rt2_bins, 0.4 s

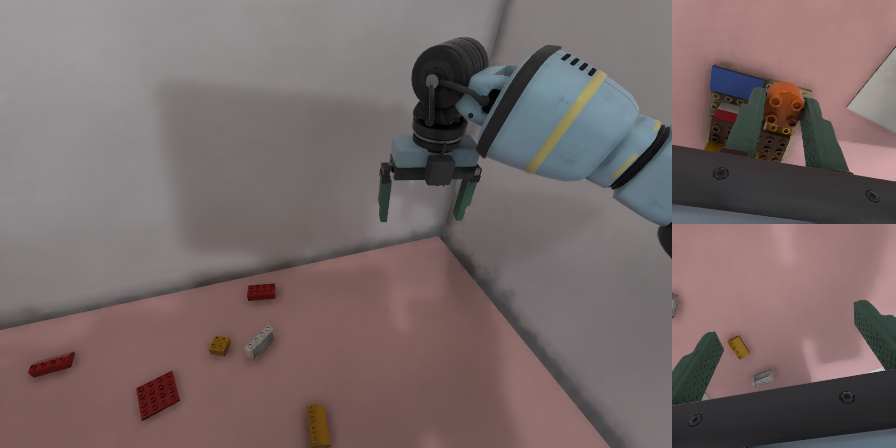R 588 -153 315, 0 0 -100, 0 -100 0, 110. L 360 619 108, 1 -1 -100, -95 -32 -1, 30. Base. Camera 174 -3 634, 77 -3 -63, -3 -100 0

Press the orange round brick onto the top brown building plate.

0 128 128 128 128 128 128 0 104 180 127 130 128 117 255 128 128 128
